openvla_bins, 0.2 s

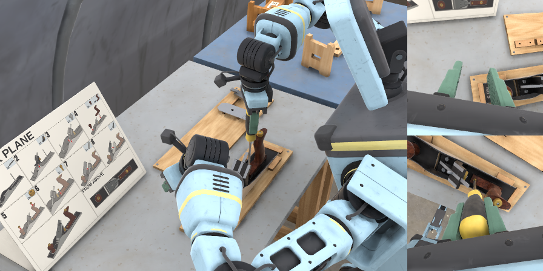R 126 -28 1344, 1 78 63, -12 -62 77, 29. L -66 109 1206, -35 34 87, 79 -39 47, 41. Base. Camera 1025, 0 -78 -63

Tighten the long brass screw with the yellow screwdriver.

128 126 126 128 141 139 0 128 128 128 128 128 128 94 128 128 128
